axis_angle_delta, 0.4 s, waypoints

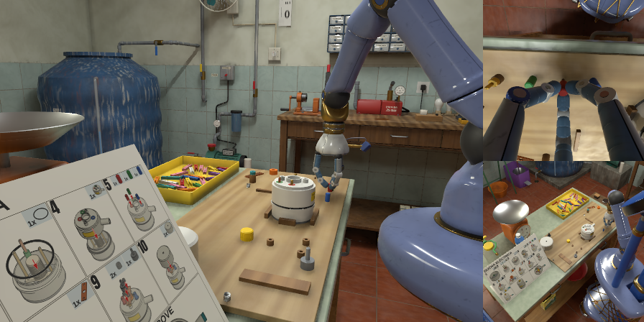R 441 -146 52, -1 0 -100, 16 99 0, 8, tips 0 -13 146, 10 6 146, -10 6 146. Base. Camera 18 804 371, 60 -76 -25, -78 -62 1

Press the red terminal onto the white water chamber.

position: -0.2 13.4 8.5; rotation: -0.97 -0.23 -0.13 0.8; gripper: 0.0; thumb: 0.0 1.0 -0.5; index: -1.3 -0.7 -0.8; middle: 1.4 -0.7 -0.8
base: 0.0 0.0 0.0
